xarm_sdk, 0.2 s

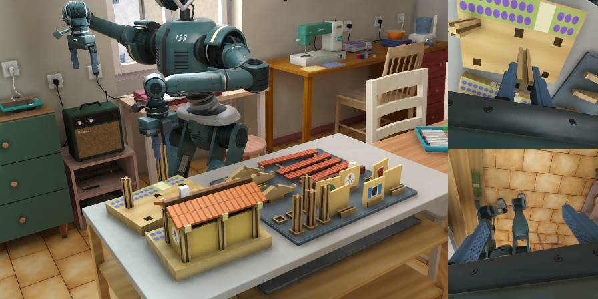R 350 -225 356, 0 0 -100, 0 -100 0, 110. L 484 306 179, 0 0 -100, -99 15 0, 19. Base. Camera 1359 1296 718, -71 -60 -38, -63 77 -4
right.set_servo_cartesian([350.4, -224.9, 355.6, 180.0, 0.0, 0.0])
right.set_gripper_position(850)
left.set_servo_cartesian([484.1, 305.8, 179.0, 179.9, 0.3, -98.9])
left.set_gripper_position(149)
base.move(0.0, 0.0, 0.0)

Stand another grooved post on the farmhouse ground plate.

right.set_servo_cartesian([350.4, -224.8, 355.4, 180.0, 0.0, 0.0])
left.set_servo_cartesian([494.8, 280.8, 160.0, 179.8, -0.3, -98.3])
left.set_gripper_position(2)
